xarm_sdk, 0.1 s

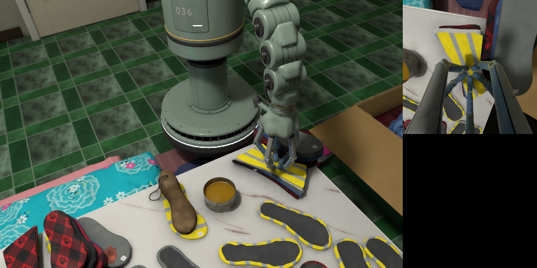R 488 363 38, 0 0 -100, 2 100 0, 15, tips 0 -15 192, 14 -4 192, 8 11 192, -8 11 192, -13 -4 191. Camera 1185 435 807, -67 -28 -68, -32 95 -7
arm.set_servo_cartesian([488.4, 363.1, 38.3, 179.9, -0.1, 178.9])
arm.set_gripper_position(70)
arm.move_thumb(0.0, -14.6, 191.9)
arm.move_index(13.7, -4.5, 192.1)
arm.move_middle(7.8, 10.7, 192.2)
arm.move_ring(-7.9, 10.8, 192.1)
arm.move_little(-13.0, -4.2, 191.5)

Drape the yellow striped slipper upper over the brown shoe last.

arm.set_servo_cartesian([488.2, 362.7, 35.3, 179.9, -0.1, 178.9])
arm.set_gripper_position(13)
arm.move_thumb(0.0, -8.6, 190.9)
arm.move_index(8.0, -2.5, 190.8)
arm.move_middle(3.8, 4.7, 191.2)
arm.move_ring(-4.3, 6.4, 190.9)
arm.move_little(-8.0, -2.2, 191.5)
